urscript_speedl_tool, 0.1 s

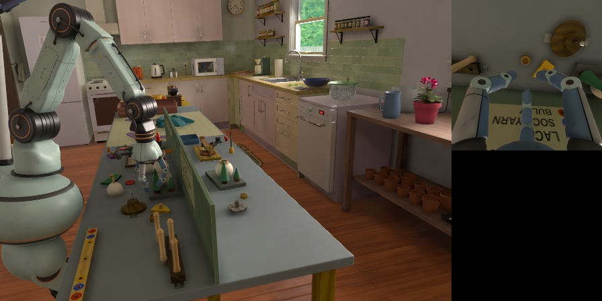R -268 421 1024, -1 100 1, 17 -1 99, 38, tips 0 -27 147, 23 13 147, -23 14 147. Base. Camera 554, -1 30 96, 100 5 0

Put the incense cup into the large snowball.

speedl(in_tool([0.003, -0.010, 0.186, 0.03, 0.00, 0.03]), a=5)
rq_move(186)
set_thumb([0.000, 0.000, 0.000])
set_index([0.000, 0.000, 0.000])
set_middle([0.000, 0.000, 0.000])
set_base([0.000, 0.000, 0.00])
